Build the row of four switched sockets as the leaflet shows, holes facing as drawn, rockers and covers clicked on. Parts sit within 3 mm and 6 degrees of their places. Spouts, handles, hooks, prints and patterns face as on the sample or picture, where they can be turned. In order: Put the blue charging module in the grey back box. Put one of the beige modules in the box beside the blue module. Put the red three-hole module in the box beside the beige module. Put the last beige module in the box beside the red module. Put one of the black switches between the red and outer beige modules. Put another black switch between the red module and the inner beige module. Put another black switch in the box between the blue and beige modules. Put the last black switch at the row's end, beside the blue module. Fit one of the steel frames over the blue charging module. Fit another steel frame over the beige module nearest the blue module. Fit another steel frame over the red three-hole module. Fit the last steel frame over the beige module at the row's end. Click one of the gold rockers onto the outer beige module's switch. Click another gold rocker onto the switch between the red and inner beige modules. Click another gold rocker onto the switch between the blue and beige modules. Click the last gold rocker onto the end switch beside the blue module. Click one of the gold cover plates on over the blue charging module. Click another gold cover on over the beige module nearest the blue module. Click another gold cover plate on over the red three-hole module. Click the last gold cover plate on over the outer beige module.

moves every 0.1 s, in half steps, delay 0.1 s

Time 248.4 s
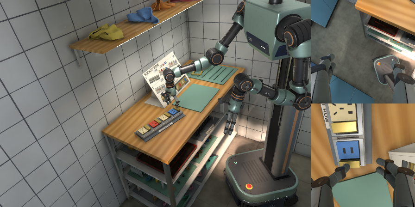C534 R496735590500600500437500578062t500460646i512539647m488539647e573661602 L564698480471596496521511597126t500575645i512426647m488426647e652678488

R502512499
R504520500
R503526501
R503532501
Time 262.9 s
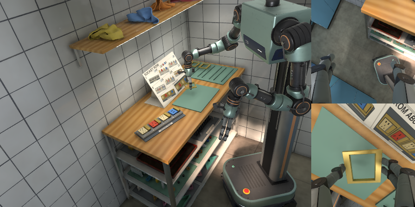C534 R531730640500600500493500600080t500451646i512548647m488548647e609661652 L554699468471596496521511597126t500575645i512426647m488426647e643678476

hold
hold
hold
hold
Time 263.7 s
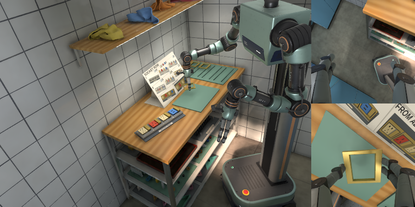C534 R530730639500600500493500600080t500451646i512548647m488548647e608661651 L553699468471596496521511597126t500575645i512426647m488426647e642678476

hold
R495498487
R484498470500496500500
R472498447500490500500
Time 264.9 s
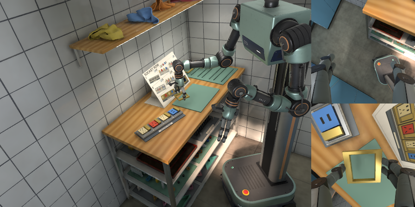C534 R512731605500600499459501591080t500451646i512548647m488548647e591674614 L554698468471596496521511597126t500575645i512426647m488426647e642678476

R452498407501468502500
R457502418500474500500
R464506431500482500500
R475508449499488503500
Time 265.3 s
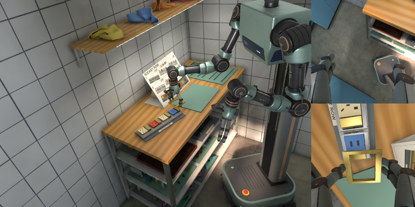C534 R501731587500600500441500581080t500451646i512548647m488548647e580672597 L554698468471596496521511597126t500575645i512426647m488426647e642678476

R486510469
R495508487500500500500
R498506494
hold
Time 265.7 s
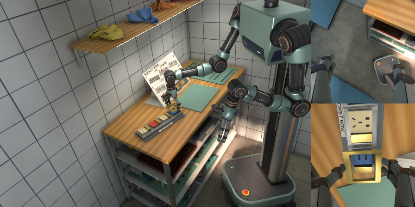C534 R497733579500600500437500577080t500451646i512548647m488548647e576669592 L554698468471596496521511597126t500575645i512426647m488426647e642678476

hold
hold
R502506499
R500514500
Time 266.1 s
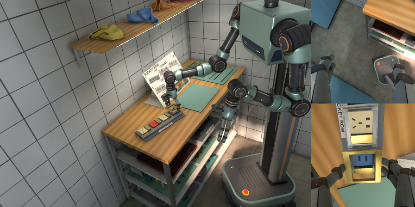C534 R497734579500600500437500578080t500451646i512548647m488548647e575669591 L554698468471596496521511597126t500575645i512426647m488426647e642678476

R500514500
R500510500
R502512499
R499514498
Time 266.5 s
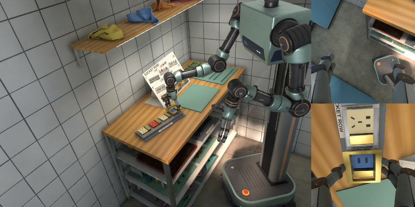C534 R497737578500600500437500578080t500451646i512548647m488548647e575668591 L554698468471596496521511597126t500575645i512426647m488426647e642678476

R502516499
R502514499
R503510501
hold
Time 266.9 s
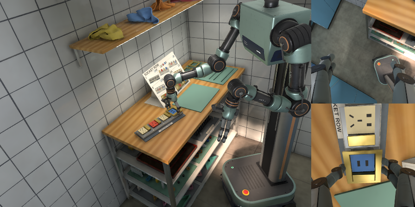C534 R496741578500600500437500578080t500451646i512548647m488548647e574668591 L554698468471596496521511597126t500575645i512426647m488426647e642678476

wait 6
Rt500543489i500466494m500464493
Rt500551483i500459491m500458490
R501502502t500553482i500457490m500456489
R501506502
R501514502
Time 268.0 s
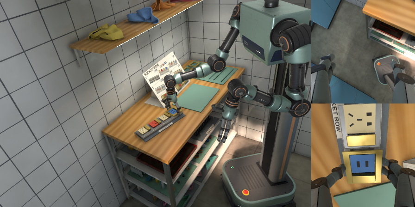C534 R496741578500600500437500578078t500452645i512548646m488548646e574668591 L554698468471595496521511597126t500575645i512426647m488426647e642678476

R503522501
R503530501
R503536501
R503536501
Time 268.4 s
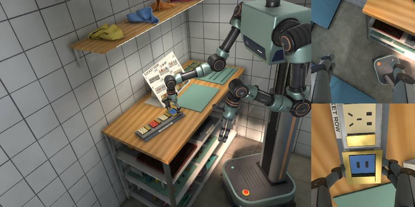C534 R496742578499600500437499578078t500451645i512547646m488547646e573667591 L555698468470595496521511597126t500575645i512426647m488426647e642678476

hold
R503528501
R503518501
R503510501
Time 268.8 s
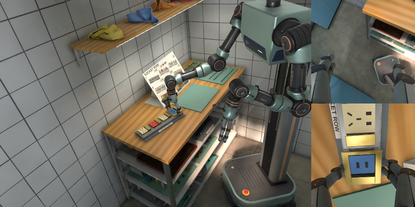C534 R496742578499600500437499578078t500451645i512546646m488547646e573667591 L555698468470595496521511597126t500575645i512426647m488426647e642678476

R503504501
R502500499
hold
hold
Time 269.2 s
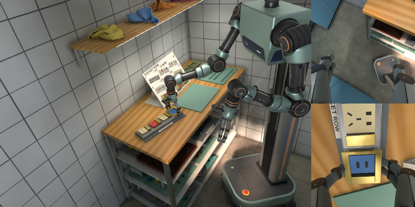C534 R496742578499600501437499578078t500451645i512546646m488547646e573668591 L554698468471596496521511597126t500575645i512426647m488426647e642679476

R502498499
R502494499
hold
hold
hold
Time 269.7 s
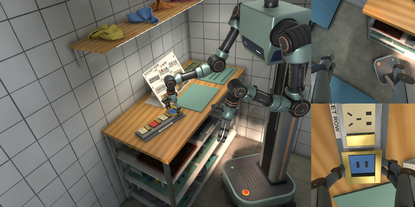C534 R496742578500600501437499578078t500451645i512547646m488547646e574668591 L554698468471596496521511597126t500575645i512426647m488426647e642678476

Rt500542490i500467495m500467495
Rt500515500i500489500m500489500
Rt500499500i500501500m500501500
Rt500498500i500502500m500502500
Rt500497500i500503500m500502500
Rt500496500i500503500m500503500
Rt500494500i500506500m500507500
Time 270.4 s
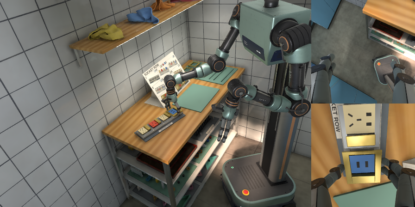C534 R496741578500600500437500578085t500447645i512550646m488550646e574668591 L554698468471596496521511597126t500575645i512426647m488426647e642678476

Rt500496500i500505500m500505500
hold
Ri500501500
Rt500501500
hold
R503496501
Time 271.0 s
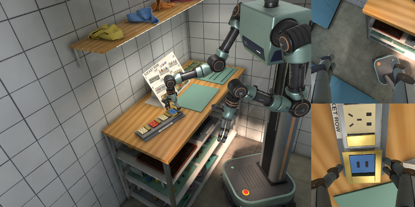C534 R496741578500600500437500578094t500444645i512555646m488555646e574668591 L554698468471596496521511597126t500575645i512426647m488426647e642678476

R503488501
R503478501
R503464501
R503456501
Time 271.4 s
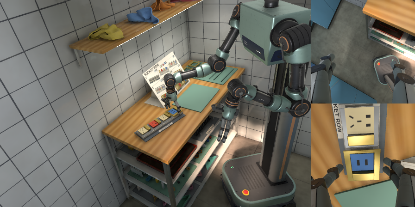C534 R496738578500600500437500578094t500444645i512555646m488555646e574668591 L554698468471596496521511597126t500575645i512426647m488426647e642678476

R502458499
R502470499
R503484501
hold
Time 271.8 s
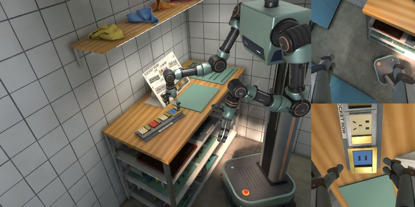C534 R496731578500600500437500578094t500444645i512555646m488555646e575668591 L554698468471596496521511597126t500575645i512426647m488426647e642678476

hold
hold
B498497498
B493488493
B485476485
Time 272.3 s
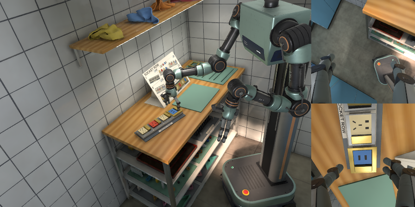C534 R497731579500600500437500578094t500444645i512555646m488555646e575668592 L554698468471596496521511597126t500575645i512426647m488426647e642678477

B477464478
B471455472
B468451469
B467449467
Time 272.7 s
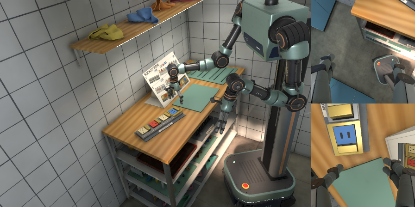C534 R505731602500600500442500581094t500444645i512555646m488555646e585669610 L556698488471596498527510596126t500575645i512426647m488426647e645678492

B469452470
B474460474
B479468479
B487481487
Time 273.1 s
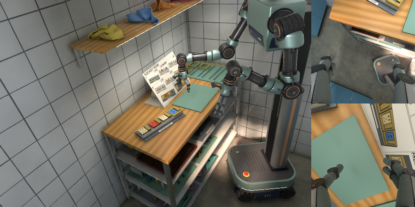C534 R522731637500600500449500586094t500444645i512555646m488555646e602668637 L563698519470595500535511593126t500575645i512426647m488426647e650678513

hold
hold
hold
hold
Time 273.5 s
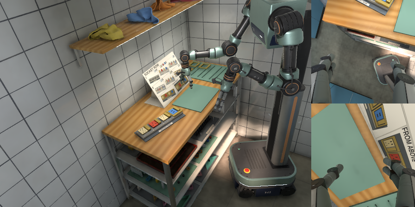C534 R527731644500600500451500587094t500444645i512555646m488555646e606668643 L565698526470595500538511592126t500575645i512426647m488426647e652678518

L504496505
hold
hold
R502498499
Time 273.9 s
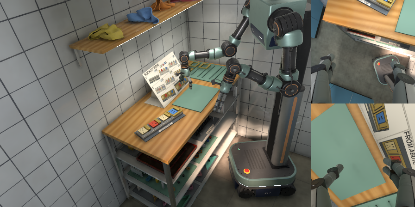C534 R527731644500600500451500587094t500444645i512555646m488555646e606669642 L564698525470596501538511592126t500575645i512426647m488426647e652678518

hold
hold
R503498501i500499500m500499500
R510494513
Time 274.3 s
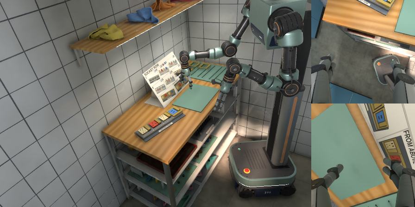C534 R527731644500600500451500587094t500444645i512555646m488555646e606668643 L564698525470596501538511592126t500575645i512426647m488426647e652678518

R517488527
R526480550500498500500
R535474570500496500500
R540470585500492500500
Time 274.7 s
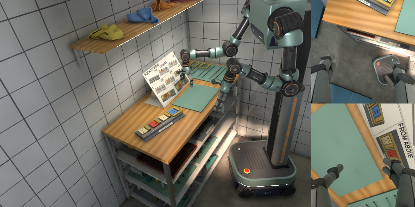C534 R529729649500600500451500587093t500444645i512554646m488554646e609670646 L564698525470596501538511592126t500575645i512426647m488426647e652678518

R543468591500490500500
R543466597500490500500
R540466594500490500500
R538466595500488500500
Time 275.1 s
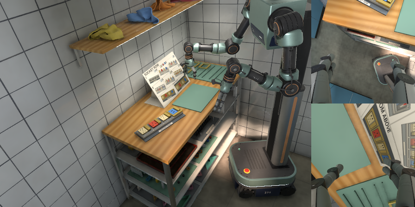C534 R538722668499600500445500584093t500444645i512554646m488554646e617672662 L564698525470596501538511592126t500575645i512426647m488426647e652678518

R535466594499488498500
R532464597499490498500
R530464598500490500500
R529466598500490500500
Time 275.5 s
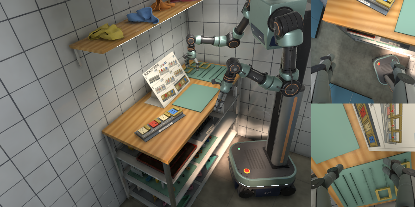C534 R545715688500600500439500579093t500444645i512554646m488554646e624666681 L564698525470596501538511592126t500575645i512426647m488426647e652678518

R527466599500488500500
R523466596500488500500
R522464599500490500500
R520464600500490500500
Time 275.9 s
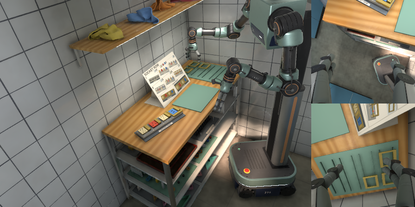C534 R550708709500600500432500574093t500444645i512554646m488554646e629656698 L564698525470596501538511592126t500575645i512426647m488426647e652678518

R518466598502490499500
R516464599502490499500
R513464598501490502500
R511466597501488502500
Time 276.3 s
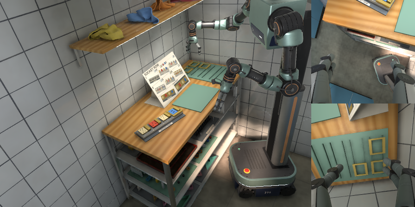C534 R554701731501600500427501568093t500444645i512554646m488554646e630645708 L564698526470596501538511592126t500575645i512426647m488426647e652678518

R509466598500490500500
R507466592502494499500
R505470582502496499500
R502476559
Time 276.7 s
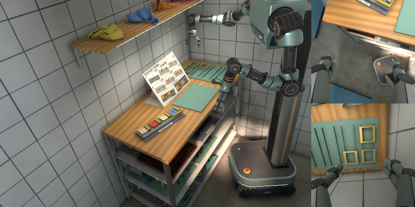C534 R556695752500600499423501563093t500444645i512554646m488554646e624637711 L564698526470595501538511592126t500575645i512426647m488426647e652678518

R502482538
R502490516
hold
hold
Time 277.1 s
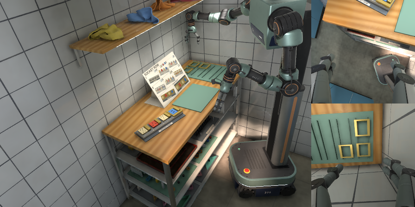C534 R556691762500600499422501563093t500444645i512554646m488554646e617633711 L564698526470596501538511592126t500575645i512426647m488426647e652678518

hold
hold
R501498497
R501500497 L501502497
R503506497e500510500 L501510497e499510503
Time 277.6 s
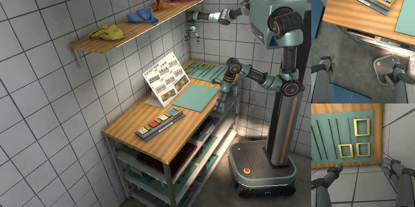C534 R556692762501600500422501563093t500444645i512554646m488554646e617633711 L564698526470596501538511592126t500575645i512426647m488426647e652678518

R503518497e501522502 L504520499e499524503
R504530499e500536500 L504532499e498536501
R502538499e497540499 L501540497e498542501
R502548499e497544497 L501550497e503544501
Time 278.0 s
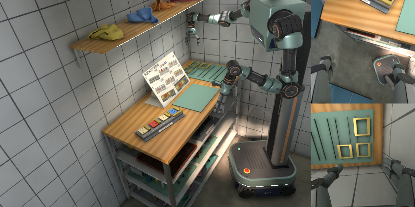C534 R556696762500600500422500563093t500444645i512554646m488554646e617637711 L564702526470595501538511592126t500575645i512426647m488426647e652683518

R501552497e497546497 L501552497e503544503
R501544497e499544498 L501546497e501542502
R503538497e500542500 L503540497e499542503
R503538497e500542500 L504540499e499542503
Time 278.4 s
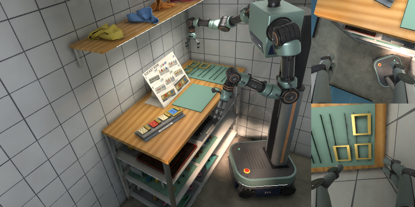C534 R556707762500600500422500563093t500444645i512554646m488554646e617647711 L564713525470596501538511592126t500575645i512426647m488426647e653692518

R504538499e500542500 L502540499e499542503
R502542499e497542499 L501544497e498544501
R501538497e500542500 L501540497e497544499
R501536497e500542500 L501538497e498542501
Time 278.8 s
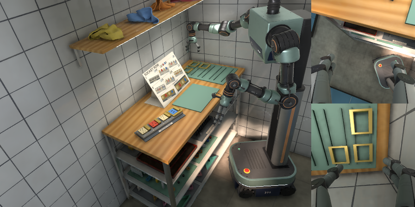C534 R556716762500600500422500563093t500444645i512554646m488554646e617656711 L564722526470596501538511592126t500575645i512426647m488426647e653701518

R503538497e500542500 L501540497e499542503
R503540497e500542500 L504542499e499542503
R501536497e500540500 L504538499e498542501
R502538499e498540501 L501538497e498542501
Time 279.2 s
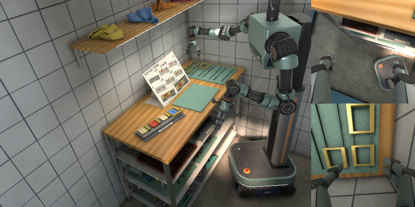C534 R556725762500600500422500563093t500444645i512554646m488554646e617665711 L564731525470596501538511592126t500575645i512426647m488426647e653710518

R502538499e498542501 L501540497e498542501
R501540497e500542500 L501542497e499542503
R501538497e500542500 L502540499e498542501
R503534497e501542502 L502536499e496544501
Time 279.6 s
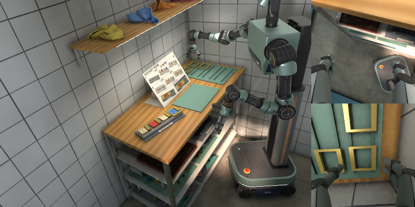C534 R556734762500600500422500563093t500444645i512554646m488554646e617674711 L564740525470595501538511592126t500575645i512426647m488426647e653719518

R504524499e501536504 L501526497e491542499
R504512499e501524502 L501516497e494526500
hold
R501498497
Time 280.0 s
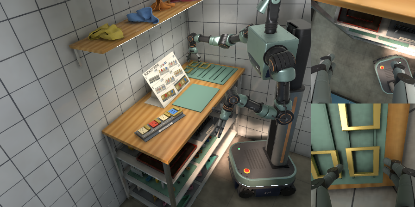C534 R556740762500600500422500563093t500444645i512554646m488554646e617681711 L564746525470595501538511592126t500575645i512426647m488426647e652727518

hold
hold
hold
R502508499501498502500
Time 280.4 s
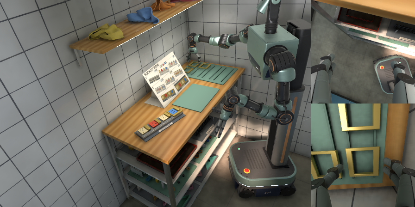C534 R556740762500600500422500563093t500444645i512554646m488554646e617681711 L564746525470595501538511592126t500575645i512426647m488426647e652727518

R504520499
R504526499
R502522499
R501512497
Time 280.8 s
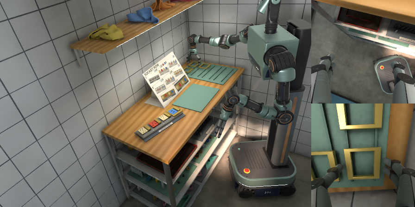C534 R556744762500600500421500562093t500444645i512554646m488554646e617682710 L564746525470596501538511592126t500575645i512426647m488426647e652727518

hold
hold
hold
hold
hold
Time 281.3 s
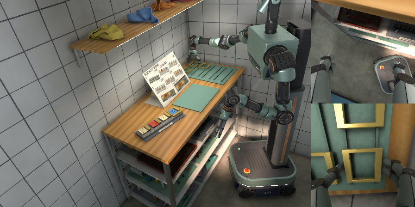C534 R556745762500600500421500562093t500444645i512554646m488554646e616683710 L564746525470596501538511592126t500575645i512426647m488426647e652727518

hold
hold
R503496497
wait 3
Rt500509500i500491500m500491500
Rt500503501i500497501m500497501
Rt500512501i500491501m500490501
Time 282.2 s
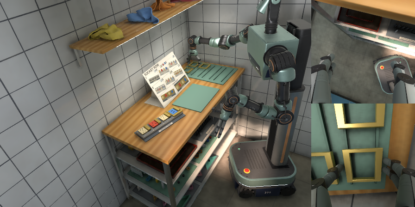C534 R556745762500600500421500562090t500445645i512553646m488553646e617683710 L564746525470596501538511592126t500575645i512426647m488426647e652727518

Rt500499500i500498500m500498500
Rt500510500i500489500m500489500
Rt500521499i500481499m500482499
Rt500529497i500478498m500478498
hold
Rt500531495i500476497m500476497
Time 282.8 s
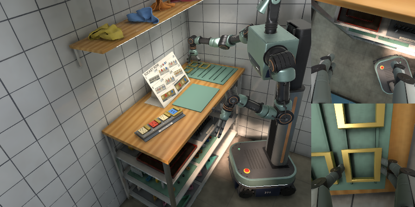C534 R556745762500600500421500562080t500450646i512547647m488547647e617683710 L564746525470596501538511592126t500575645i512426647m488426647e652727518

hold
R502494499
R502486499t500530496
R502480499
R503478497
R503482497
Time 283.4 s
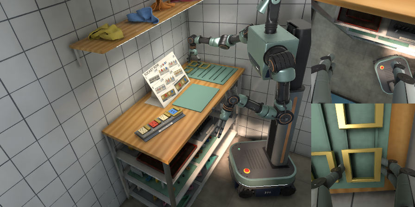C534 R556743762500600500421500562080t500450645i512547647m488547647e617682710 L564746526470596501538511592126t500575645i512426647m488426647e652727518

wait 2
R502496499
hold
R501494497 L501496497
R501484497e500488500 L501486497e498488501
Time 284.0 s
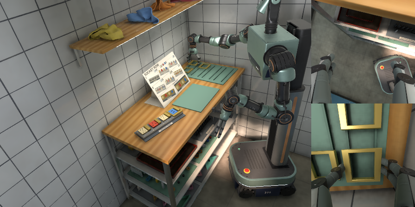C534 R556741762500600500421500562080t500450645i512547647m488547647e618682711 L564746525470596501538511592126t500575645i512426647m488426647e652727518

R501470497e500474500 L502472499e501474502
R504456499e500460500 L502460499e499462503
R504448499e501456502 L504450499e496458501
R504444499e501454502 L501446497e494458500
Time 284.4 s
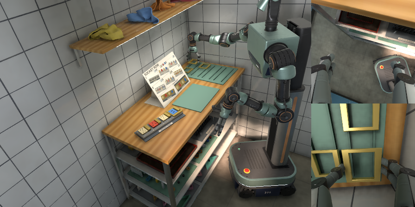C534 R556736762500600500421500562080t500450645i512547647m488547647e618677711 L564741526470596501538511592126t500575645i512426647m488426647e652722518

R501452497e500456500 L501452497e496458500
R501456497e497458499 L501458497e498458501
R501456497e497458499 L501458497e501458502
R503456497e500458500 L501458497e499458503
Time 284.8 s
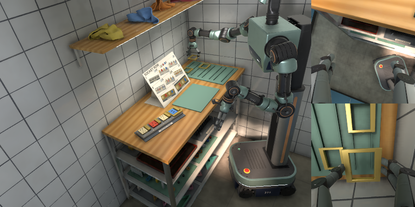C534 R556726762500600500421500562080t500450645i512547647m488547647e618667711 L564731525470596501538511592126t500575645i512426647m488426647e651713518

R503456497e499458498 L504458499e501458502
R502454499e497456499 L504456499e499458503
R502456499e497458499 L501458497e498458501
R503456497e500460500 L501458497e498460501
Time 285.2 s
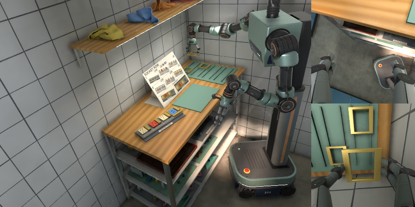C534 R556717762500600500421500562080t500450645i512547647m488547647e618658711 L564722526470596501538511592126t500575645i512426647m488426647e651704518

R503454497e500460500 L501456497e498458501
R503456497e497460499 L502458499e499460503
R501464497e497460497 L501466497e503458503
R501476497e496468495 L501478497e508464503
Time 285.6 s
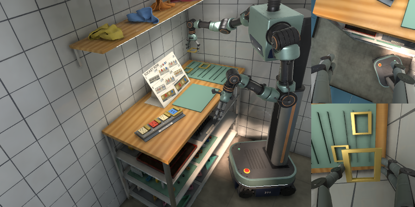C534 R556708762500600500421500562080t500450645i512547647m488547647e618650711 L564713526470596501538511592126t500575645i512426647m488426647e651695518

hold
L504498499
hold
hold
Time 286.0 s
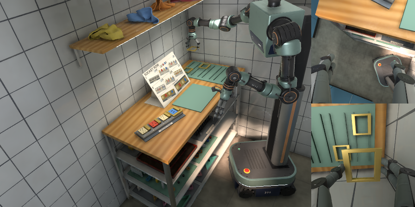C534 R556706762500600500421500562080t500450645i512547647m488547647e617646711 L564710526470596501538511592126t500575645i512426647m488426647e652690518

R502494484500502500500
R499496464500508500500
R494496438501522502500
R492496415501538502500
